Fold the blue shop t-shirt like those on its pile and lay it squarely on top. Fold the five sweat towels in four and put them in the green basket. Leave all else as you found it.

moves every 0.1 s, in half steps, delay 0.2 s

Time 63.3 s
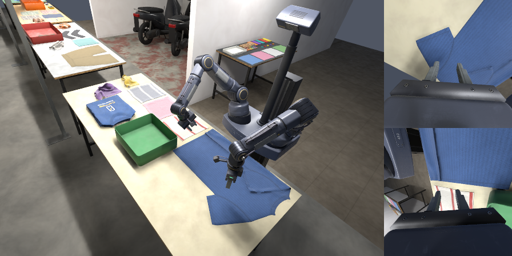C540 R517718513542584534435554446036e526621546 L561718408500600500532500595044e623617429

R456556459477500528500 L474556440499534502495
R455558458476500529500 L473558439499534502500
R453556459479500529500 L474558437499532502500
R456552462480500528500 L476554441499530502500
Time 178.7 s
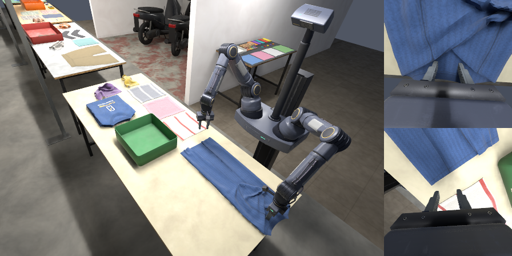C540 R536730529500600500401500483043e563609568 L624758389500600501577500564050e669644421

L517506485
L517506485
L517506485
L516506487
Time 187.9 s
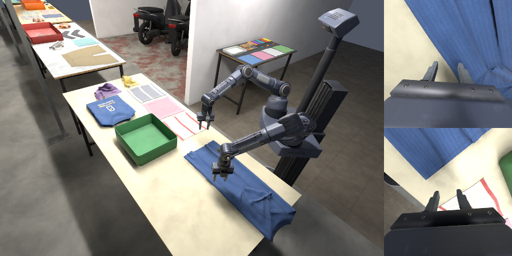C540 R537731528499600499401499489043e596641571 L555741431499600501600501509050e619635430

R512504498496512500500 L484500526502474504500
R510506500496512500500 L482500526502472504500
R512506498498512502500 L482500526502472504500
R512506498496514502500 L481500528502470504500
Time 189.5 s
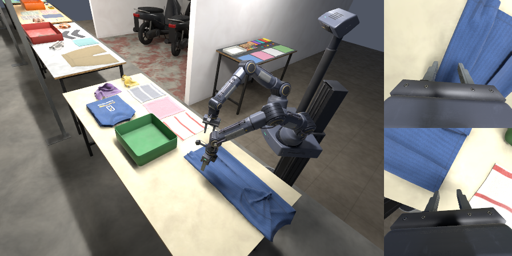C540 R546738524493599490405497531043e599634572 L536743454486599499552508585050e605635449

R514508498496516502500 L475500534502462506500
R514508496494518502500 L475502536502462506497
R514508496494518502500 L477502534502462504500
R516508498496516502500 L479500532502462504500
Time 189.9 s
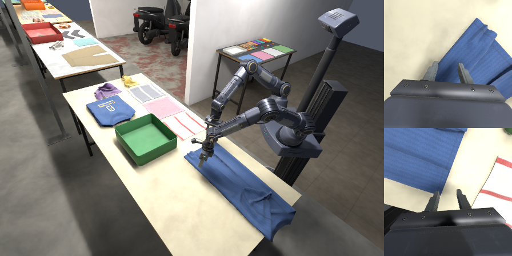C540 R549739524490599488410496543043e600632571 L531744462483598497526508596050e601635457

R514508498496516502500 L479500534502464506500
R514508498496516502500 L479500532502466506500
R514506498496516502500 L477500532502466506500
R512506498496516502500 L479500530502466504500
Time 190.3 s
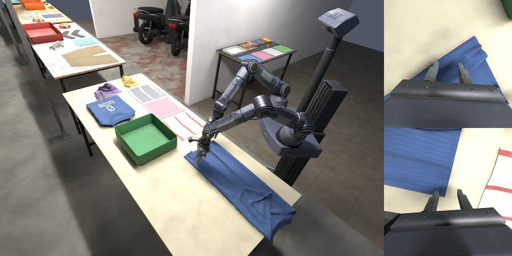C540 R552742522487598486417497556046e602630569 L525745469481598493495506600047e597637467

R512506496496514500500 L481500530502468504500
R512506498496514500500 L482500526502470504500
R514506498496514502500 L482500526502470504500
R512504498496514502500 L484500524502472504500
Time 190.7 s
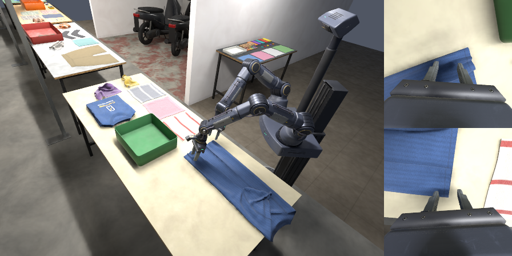C540 R554743521484598484424498565046e603629567 L520745476480597489471504595047e594640475

R510504498498512502500 L486500524500474504500
R510504498498510500500 L486500522500476504500
R510506498498510500500 L486500522500478504500
R508504500498510502500 L488500520502480504500
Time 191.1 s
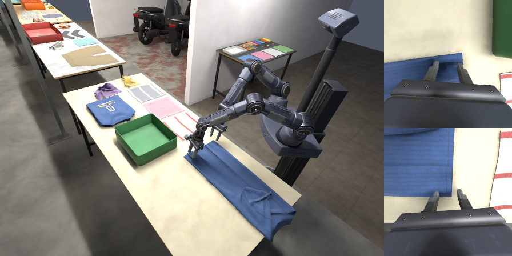C540 R556745521482597484430499571046e605628564 L517746480480597487454503589047e593643482

R510504498498508502500 L490500518502482504500
R508502498498508502500 L492500514500484502500
L496498510500490502500
R502500500498502500500
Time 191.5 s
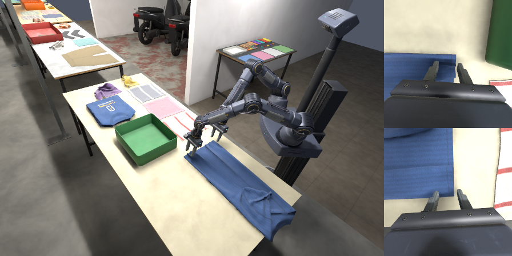C540 R558746520480597484436500576046e606627562 L513746484480597484439500580047e591646487

hold
L502498500
L502500500
R504502500502500498500 L502504498502500498500
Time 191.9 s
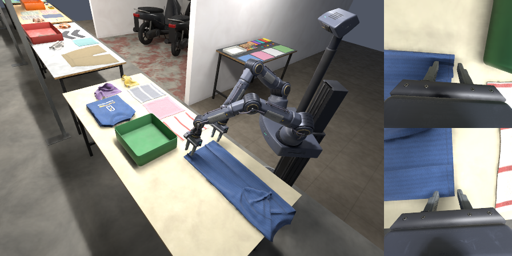C540 R558746520480596483437500578046e606627561 L513746485480597484437500578047e591647488

R504508500504500496500 L502510496504500496500
R504514498504500494500 L502512494504500494500
R504516498504500494503 L502516494504500494503
R504516500506500494500 L502516496506500494500
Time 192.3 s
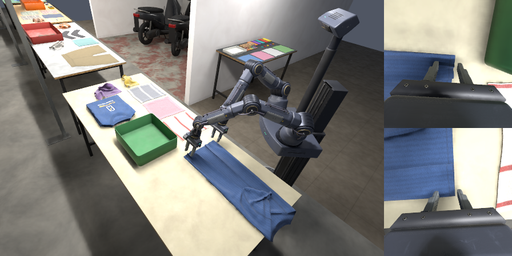C540 R558748520482597485437500578046e605628561 L513748485482597485437500578047e591649487

R504518500506500494504 L504516494506500494500
R504518498506500494500 L504516494506500492500
R504516498506500494500 L504518498506500492500
R504516500 L502516498
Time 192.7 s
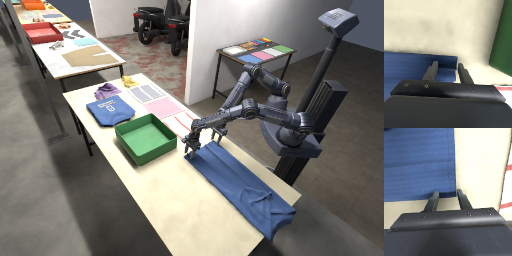C540 R558752520486598489437500578048e604632559 L513751483486598489437500578050e589654484

R502514500 L502514500
R502512502 L502510500
R502510502500500500500 L502510500
R502510502 L502510500
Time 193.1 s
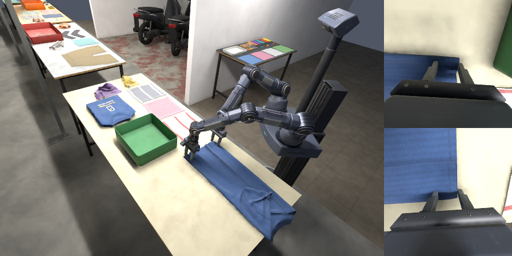C540 R559755519489599491437500578050e602635557 L513755483489599491437500578050e588659483

R502510502 L504508502
R502508502 L502506502
R502508502 L502508502
hold
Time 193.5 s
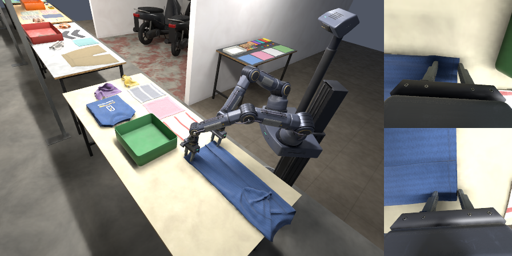C540 R559757519489599491437500578050e602637556 L513757483489599491437500577050e588661483

hold
R502508502502500500496 L504508502500500500496
hold
hold
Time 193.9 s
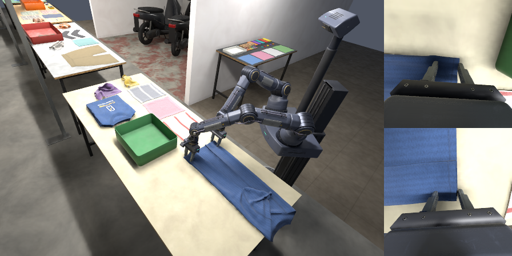C540 R559757519489599490437501578050e601637557 L513757483489599491437500577050e588661483

hold
hold
hold
R502508504502500502496 L502506502502500500496
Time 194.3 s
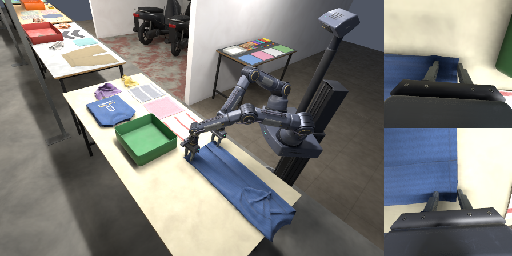C540 R559757519490599490437501578046e601637557 L513757483489599491437500577046e588661483

hold
hold
R502508504502500500497 L504506502500500500497
R502508504502500500496 L504508502500500500497
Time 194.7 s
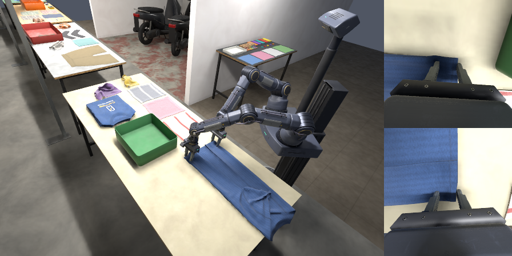C540 R559757519489599490437501578043e601637557 L513757483490599491437500577043e588662483

hold
hold
R502508504502500502496 L502506502500500500495
hold
hold
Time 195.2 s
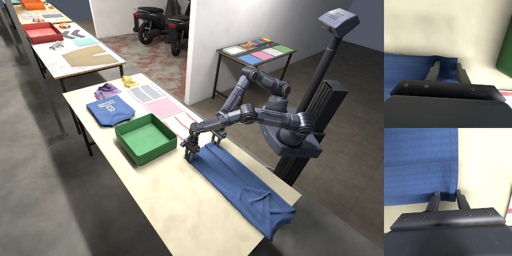C540 R559757519490599490437501578039e601637557 L513757483490599491437500577041e588662483

hold
R502508506502500500497 L504508502502500502497
R502508506502500500497
L504508502500500500500
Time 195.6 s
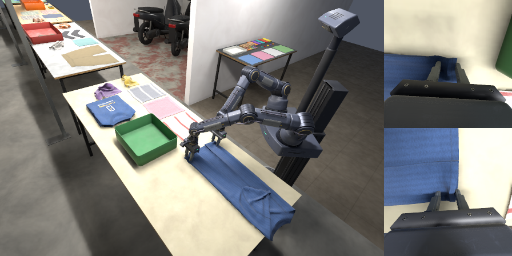C540 R559757519489599490437501578036e601637557 L512757483490599491437501577036e588662483

hold
R502508504502500502495 L504508504500502500496
hold
hold
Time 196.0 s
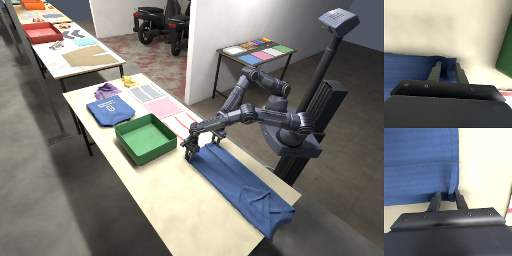C540 R559757519490599490437501578033e601637557 L513757483489599491437500577034e588661483

hold
R502508504502500500497 L502508502502500500495
hold
hold
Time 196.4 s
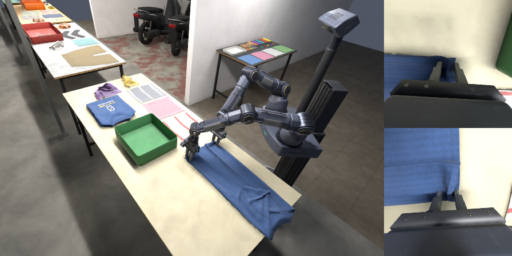C540 R559757519489599490437501578027e601637557 L513757483489599491437500578026e588661483

hold
R502508504502500502495 L504508502500500500497
hold
hold
hold
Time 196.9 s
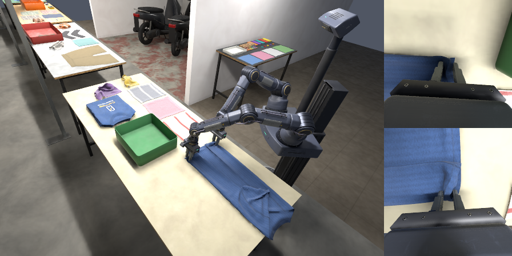C540 R559757519489599490437501578022e601637557 L513757483489599491437500578024e588661483

R502508506502500500497 L504508502500500500495
hold
hold
hold
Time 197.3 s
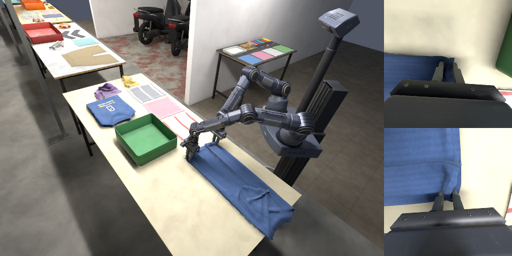C540 R559757519489599491437501578020e601637557 L513757483489599491437500578021e588661483

R502508504502500500495 L502508502500500500495
hold
hold
hold
R502508504500500502496 L504508502502500500495
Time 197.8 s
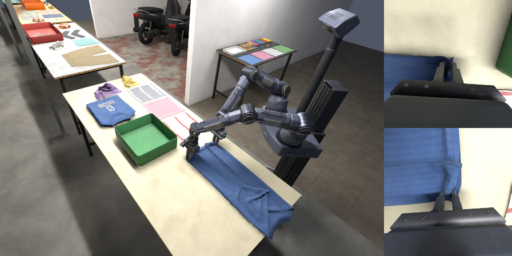C540 R559757519490599491437501578016e601637557 L513757483489599491437501578017e588662483

hold
R502508504502500500496 L502508504500500500496
hold
R502508504502500500496 L504508504500500500496
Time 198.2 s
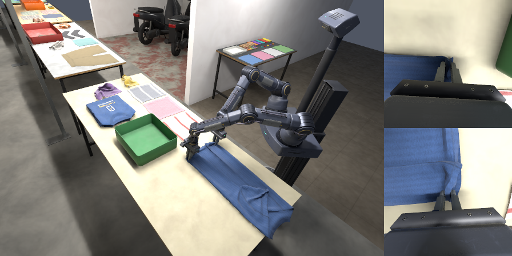C540 R559757519489599490437501578013e601637557 L513757482489599491437500578014e588662483

L504508502
R504508504500500500497 L504508502500500500497
hold
hold
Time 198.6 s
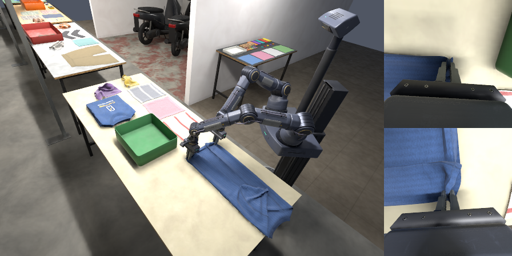C540 R559757519489599491437500578005e601637557 L512757483489599491437500578008e588662483

hold
hold
R504508504502500500490
hold
hold
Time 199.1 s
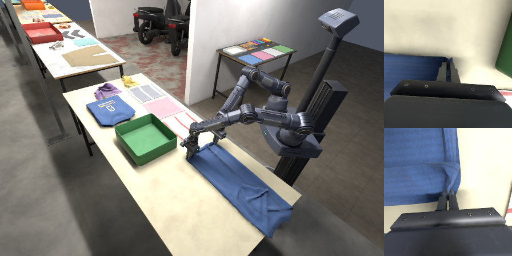C540 R559757519489599490437501578005e601637557 L512757483489599491437501578007e588662483

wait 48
R508500500 L508500496
R512492494 L512492492
R514486490 L514484488
R514480488 L514478488
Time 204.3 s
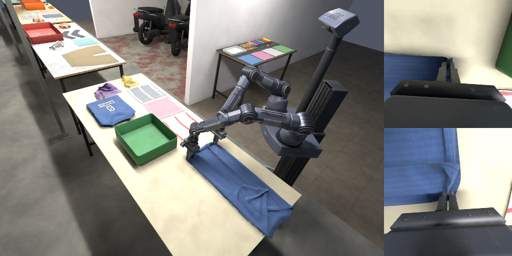C540 R559757519489599491437500578004e602637556 L513757483490599491437501578007e588661483

R514478488 L514476488
R512478488 L514478488
R512478488 L512478488
R512480490 L510480490
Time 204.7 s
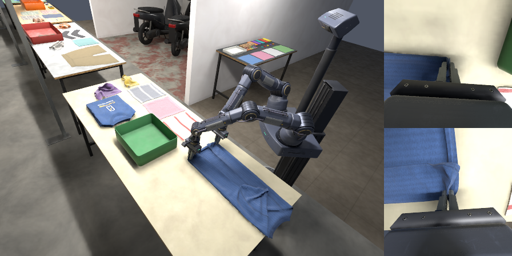C540 R561753517489599491437500578004e604634555 L515753480490599491437500578007e589655481

R508488494 L508486494
hold
hold
hold
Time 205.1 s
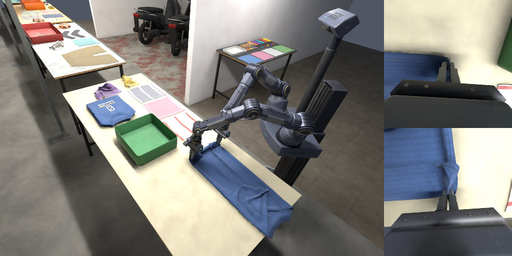C540 R563750514489599491437500578004e606631554 L517750478490599491437500578007e590650480

hold
hold
R502500504
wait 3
R510486492500500502500 L510488492502500502500
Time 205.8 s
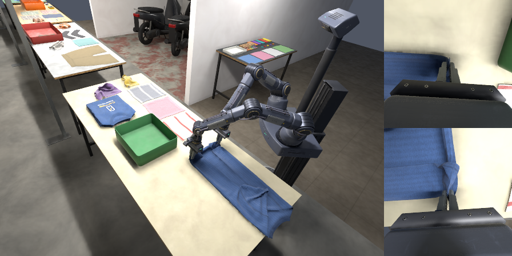C540 R563750514489599491437500578004e606631554 L517750478490599491437501578007e590650480

R518476482500500504500 L518476482502500504500e512468476
R522468474502500506500 L524468474500500506500e517458472
R522468474502500506500 L524468474500500506500e518460476
R524466474 L524466474502500504500e520460480
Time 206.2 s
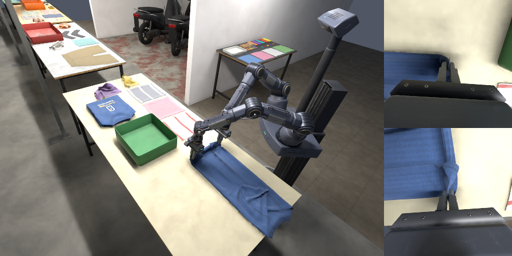C540 R565748513488599491437499578004e608629553 L519747476488599492437499578007e592646477

R524466474500502504500 L524462474502502504500e522460478
R525464472502502506500 L525462472500502504500e524460476
R527462471502500506500 L527462469500500506500e526458476
R527460469502500506500 L529460467502500506500
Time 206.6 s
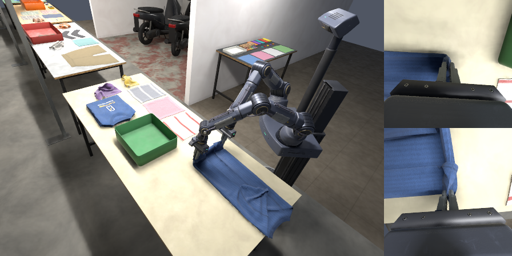C540 R569742507485599492437497578004e615624548 L523742470485599493437496578007e596637472

R527458467502502506500 L529458467502500506500
R529458465502502506500 L527458467500502506500
R529458467500500506500 L529458467500502506500
R529456467500500506500 L529456465502500506500
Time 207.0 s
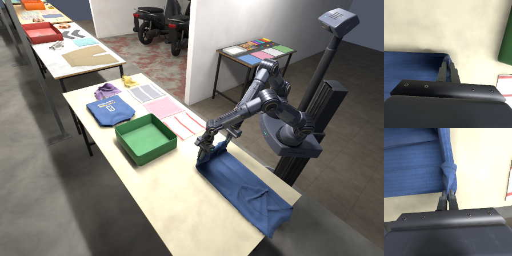C540 R574734501481598493438493578004e623618544 L528734464481598494438493578007e603627466

R529456467502502506500 L531456465502500506500
R529456465502502508500 L531454465502502506500
R529456465502502508500 L531454465502502506500
R529456465502502506500 L531456465502502506500
